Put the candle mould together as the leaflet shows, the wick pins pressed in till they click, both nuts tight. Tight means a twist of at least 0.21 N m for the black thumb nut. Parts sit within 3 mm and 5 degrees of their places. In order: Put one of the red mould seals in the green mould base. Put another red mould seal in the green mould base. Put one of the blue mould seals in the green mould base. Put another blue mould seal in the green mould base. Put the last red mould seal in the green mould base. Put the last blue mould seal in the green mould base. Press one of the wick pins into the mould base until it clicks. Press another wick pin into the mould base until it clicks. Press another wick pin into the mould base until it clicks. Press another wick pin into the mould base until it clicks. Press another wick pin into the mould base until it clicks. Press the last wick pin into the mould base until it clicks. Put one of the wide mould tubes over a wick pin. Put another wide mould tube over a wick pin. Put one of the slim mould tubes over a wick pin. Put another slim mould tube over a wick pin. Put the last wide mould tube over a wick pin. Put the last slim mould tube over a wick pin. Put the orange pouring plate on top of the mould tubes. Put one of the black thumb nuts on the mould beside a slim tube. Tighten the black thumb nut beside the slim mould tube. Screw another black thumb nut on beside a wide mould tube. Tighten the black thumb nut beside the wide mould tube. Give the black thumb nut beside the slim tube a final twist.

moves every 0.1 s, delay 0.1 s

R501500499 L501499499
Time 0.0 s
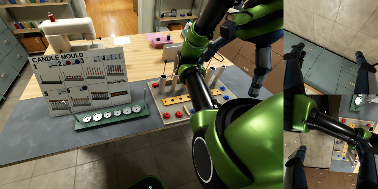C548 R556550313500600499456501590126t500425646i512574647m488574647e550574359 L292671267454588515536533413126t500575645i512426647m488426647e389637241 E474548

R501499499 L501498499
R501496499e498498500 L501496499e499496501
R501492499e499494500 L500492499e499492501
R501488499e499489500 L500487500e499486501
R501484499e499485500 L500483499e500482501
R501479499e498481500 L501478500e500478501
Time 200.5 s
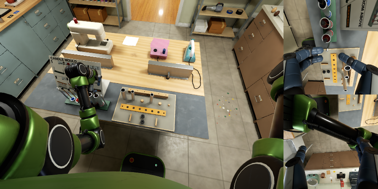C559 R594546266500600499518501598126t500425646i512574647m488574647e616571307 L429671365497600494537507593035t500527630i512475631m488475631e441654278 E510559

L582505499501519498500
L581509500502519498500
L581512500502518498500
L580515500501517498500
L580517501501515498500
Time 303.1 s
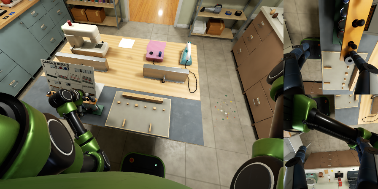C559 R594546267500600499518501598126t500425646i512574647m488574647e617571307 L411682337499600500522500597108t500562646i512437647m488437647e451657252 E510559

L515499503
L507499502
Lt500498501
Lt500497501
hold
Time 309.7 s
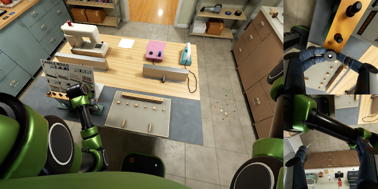C559 R594546266500600499518501598126t500425646i512574647m488574647e616571307 L417686349500600499487502599022t500520630i512481631m488481630e448657256 E510559

L500499499500508500500i500514493
L500498499500515500500m500514494
L500498498501520500500
L500498499501521500500i500514493
L500498499501522500500
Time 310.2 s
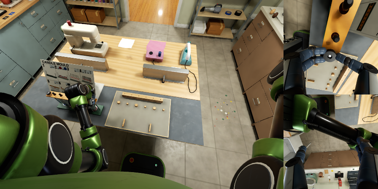C559 R594546266500600499518501598126t500425646i512574647m488574647e617571307 L418687349500600498504502600019t500518628i512482630m488482630e448657256 E510559

L500498499500522500500
L499498499500522500500
L499499499501522500500
L500499499501522500500
L500498499501522500500
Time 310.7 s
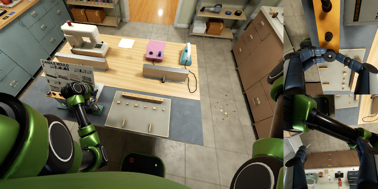C559 R594546266500600499518501598126t500425646i512574647m488574647e616571307 L418687349499600498532502595019t500518628i512482630m488482630e446657259 E510559

L499498499500522500500
L499499499500522499500
L499499499500522499500
L499498499500522500500
L499498499500522500500
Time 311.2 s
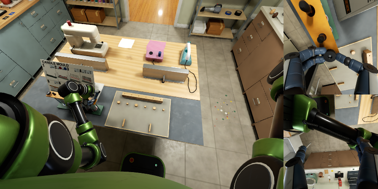C559 R594546266500600499518501598126t500425646i512574647m488574647e616571307 L418687349499600499564502577019t500518628i512482630m488482630e444657262 E510559

L499498499500521500500
L499499499500515499500
hold
hold
L499498499
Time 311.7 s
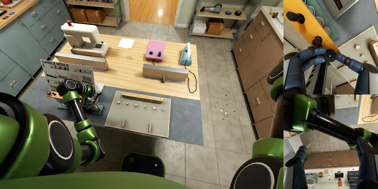C559 R594546266500600499518501598126t500425646i512574647m488574647e616571307 L418687349499600499579502561019t500518628i512482630m488482630e442656266 E510559

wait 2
Lt500491496i500508497m500507497
Lt500500499i500501500m500501500
L499498499501498500500t500501500i500499500m500499500
L499499499501493500500t500502500i500497500m500497500
L499499499500479500500t500503499i500496499m500496499
L499499499500464500500t500499499i500500499m500500499
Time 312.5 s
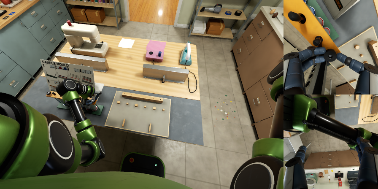C559 R594546266500600499518501598126t500425646i512574647m488574647e616571307 L418686349499600500578501563024t500521629i512480630m488480630e443656265 E510559

L500499499500453500500t500505500i500495500m500495500
L500499499500449500500t500504501i500497501m500497501
L500499499500448500500t500503501
L499500499501451500500t500497501i500504501m500504501
L499500500501461500500i500505500m500505500
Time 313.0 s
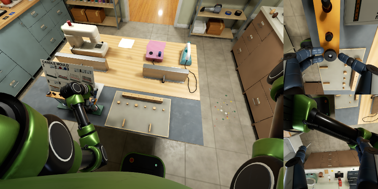C559 R594546266500600499518501598126t500425646i512574647m488574647e616571307 L417686349500600498526502597033t500526629i512476630m488476630e447657259 E510559

L499501500501474500500t500495500i500505500m500505500
L500500500500486501500t500495500i500505500m500505500
L500500499500494501500t500495500i500501500m500501500
Lt500497499i500503499m500503499
Lt500490494i500508496m500508496
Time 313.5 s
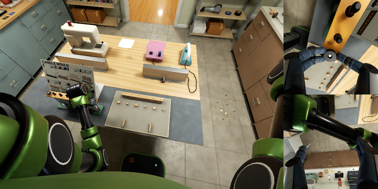C559 R594546267500600499518501598126t500425646i512574647m488574647e616571307 L417686350500600498487502599023t500520630i512481631m488480631e448657256 E510559

Lt500484489i500514493m500514493
Lt500482487i500515492m500515492
Lt500482488i500515492m500516492
L500499499500501500500t500483489
L500499499501507500500i500515493m500515493
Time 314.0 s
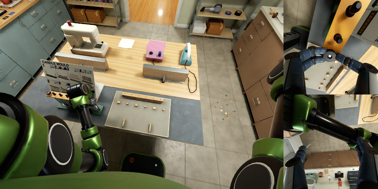C559 R594546266500600499518501598126t500425646i512574647m488574647e616571307 L418687349500600498487502599019t500518628i512482630m488482630e448657255 E510559

L500498499501514500500
L500498499501520500500
L500499499500522500500
L500499499500522500500
L500499499500522500500
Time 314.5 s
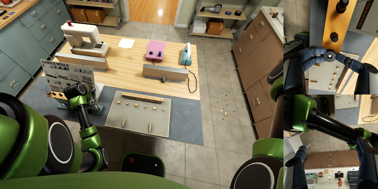C559 R594546266500600499518501598126t500425646i512574647m488574647e616571307 L418687349500600498510502599019t500518628i512482630m488482630e448657256 E510559

L500498499501522500500
L500499499501522500500
L500499499500523500500
L499499499500523499500
L499498499500523499500
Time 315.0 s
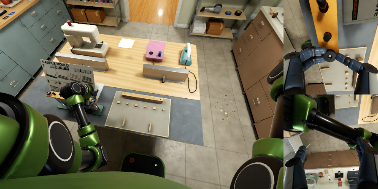C559 R594546266500600499518501598126t500425646i512574647m488574647e616571307 L418687349499600499541502591019t500518628i512482630m488482630e446657259 E510559

L499498499500521499500
L499499499500517500500
L499499499500513500500
L499499499501509500500
L499499499501508500500
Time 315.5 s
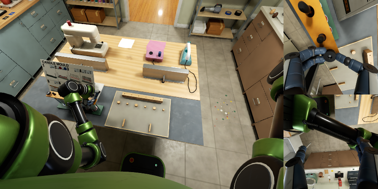C559 R594546266500600499518501598126t500425646i512574647m488574647e616571307 L418687349499600499563502577019t500518628i512482630m488482630e444657263 E510559

L499499499500508500500
L499499499500508500500
L499499499500508499500
L499499499500508499500
L499498499500508499500
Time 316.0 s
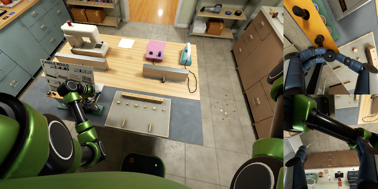C559 R594546266500600499518501598126t500425646i512574647m488574647e616571307 L418687349499600499571502570019t500518628i512482630m488482630e443657264 E510559

L499499499500508500500
L499499499500508500500
L499499499500507500500
L499499499500505500500
hold
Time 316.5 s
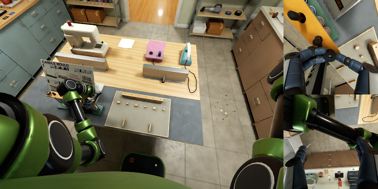C559 R594546266500600499518501598126t500425646i512574647m488574647e616571307 L418687349498600499578502562019t500518628i512482630m488482630e443656265 E510559

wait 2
L499498499t500491496i500508497m500508497
Lt500501500i500501500m500501500
Lt500501500i500499500m500499500
Lt500502499i500497499m500497499
Lt500502499i500496499m500496499
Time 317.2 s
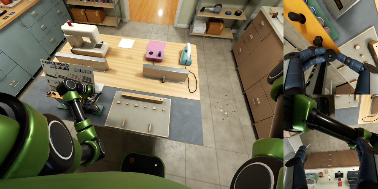C559 R594546266500600499518501598126t500425646i512574647m488574647e616571307 L418686349498600499579502561023t500521629i512481631m488482631e442656266 E510559

L500498499t500506500i500493500m500492500
L500493499t500508500m500492500
L499487499t500505501m500495500
L498479499500499500500
L494474499500496500500
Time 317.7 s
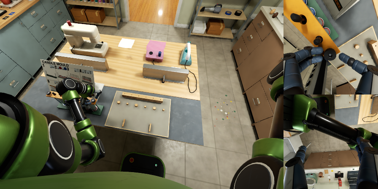C559 R594546266500600499518501598126t500425646i512574647m488574647e616571307 L418684349498600499579502561038t500528629i512474630m488473630e442656266 E510559

L484470502500490500500
L472471504500484499500
L457474507500477500500
L446478508500472500500
L438485509500468500500
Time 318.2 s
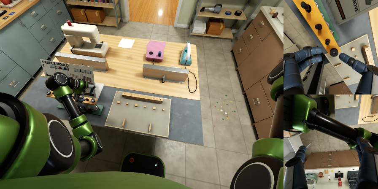C559 R594546266500600499518501598126t500425646i512574647m488574647e616571307 L410673351499600499568502573038t500528629i512473630m488473630e438655272 E510559

L436490510500466500500
L435494510500465500500
L436496511500465501500
L435497511500465501500
L435498511500465501500
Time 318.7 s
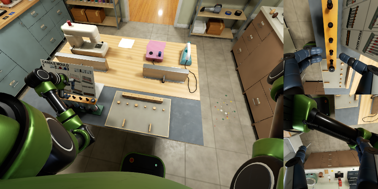C559 R594546266500600499518501598126t500425646i512574647m488574647e617571307 L383669355501600498526502597038t500528629i512473630m488473630e427651280 E510559

L434499511501466501500
L434501512501467501500
L434505512500469502500
L436510511500471502500
L443515509500476502500
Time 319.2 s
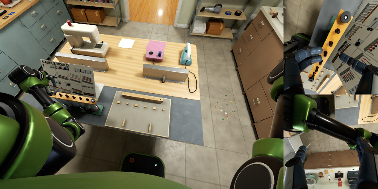C559 R594546266500600499518501598126t500425646i512574647m488574647e617571307 L355669361502600498476502597038t500528629i512473630m488473630e415644288 E510559

L452519508500480501500
L466522505500485501500
L479522503500490501500
L491516501
hold
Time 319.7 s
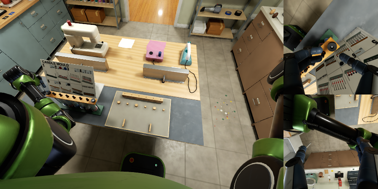C559 R594546266500600499518501598126t500425646i512574647m488574647e617571307 L336677364502600498450503586038t500528629i512473630m488473630e407638293 E510559

hold
hold
hold
hold
hold
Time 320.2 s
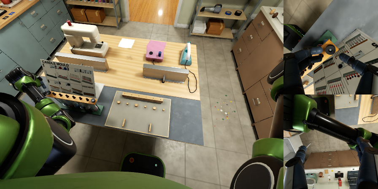C559 R594546266500600499518501598126t500425646i512574647m488574647e617571307 L335679365501600498448502586038t500528629i512473630m488473630e406638293 E510559

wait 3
L502503499501499500500t500498500i500501500m500501500
L503509499t500492497i500506498m500505498
L503514499t500498499i500502499m500502499
L502517499t500492496i500507498m500507498
L501514498t500502502i500499501m500500501
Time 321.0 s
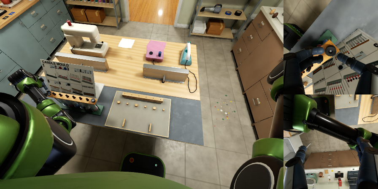C559 R594546266500600499518501598126t500425646i512574647m488574647e617571307 L336682365501600499448501585031t500524628i512477629m488476629e407639292 E510559

L500511498t500499502i500502501m500502501
L500506498t500498503i500503502m500503502
Li500504501
Lt500501500i500505500m500504500
L501500499i500501500m500505500
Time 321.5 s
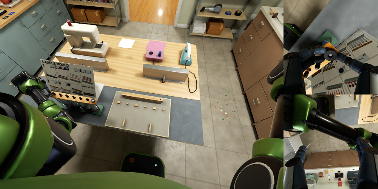C559 R594546266500600499518501598126t500425646i512574647m488574647e617571307 L336686365501600499448501585024t500522630i512481631m488480631e408639292 E510559

Lm500505500
Li500499500m500505500
Lt500499500i500501500m500500499
Lt500492496i500506497m500504497
L500499499500504500500t500486493i500511495m500509495
L500499499500511500500t500486492i500512494m500511495
L501498499500518500500t500488494i500510495m500509496
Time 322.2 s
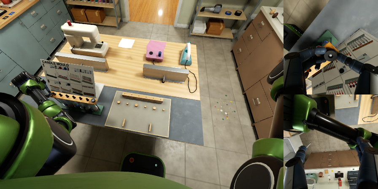C559 R594546266500600499518501598126t500425646i512574647m488574647e617571307 L336686365501600499450502586020t500521628i512482630m488484630e408639292 E510559

L501498499500521501500t500487492i500512494m500510495
L501498499500522500500t500485491i500513493m500512494
L501498499501523500500t500484490i500515493m500513494
L501498499501523500500
L501498499501523500500
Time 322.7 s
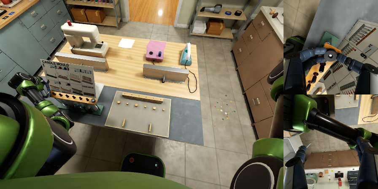C559 R594546266500600499518501598126t500425646i512574647m488574647e617571307 L336687365501600498478502598019t500520627i512482630m488485629e405638292 E510559

L501498499500523500500
L501498499500523500500
L500498500500523500500
L500498500501522500500
L501498500501522500500
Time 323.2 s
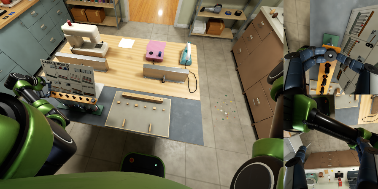C559 R594546266500600499518501598126t500425646i512574647m488574647e617571307 L336687365500600498512502599019t500520627i512482630m488485629e401635293 E510559

L501498500501523500500
L501498500500523500500
L500498500500523500500
L500498500500520500500
L500498500500516500500
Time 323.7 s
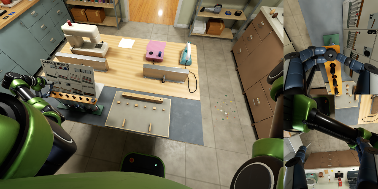C559 R594546267500600499518501598126t500425646i512574647m488574647e617571307 L336687365499600499543502590019t500520627i512482630m488486629e397630295 E510559

L500498501500511500500t500485492i500516492m500511494
L500498501500509500500
L500498501500508500500
L499498501500508500500
L499498501500508500500i500517490
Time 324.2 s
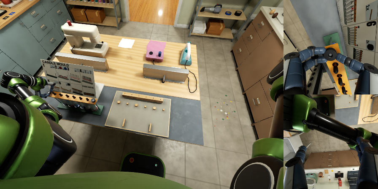C559 R594546267500600499518501598126t500425646i512574647m488574647e617571307 L336687365499600499556502583018t500519627i512481631m488487629e395628297 E510559

L499498501500508500500
L500498501500508500500
L500498501500508500500
L500498501500507500500
L500498502500507500500
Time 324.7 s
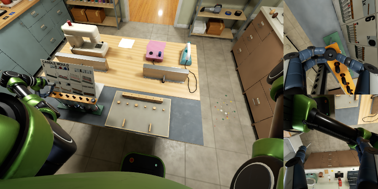C559 R594546267500600499518501598126t500425646i512574647m488574647e617571307 L336687364499600499566502575018t500519627i512481630m488487629e393625298 E510559

L500498502500508500500
L500498502500508500500
L500498502500508500500
L500498502500508500500
L500498502500508500500
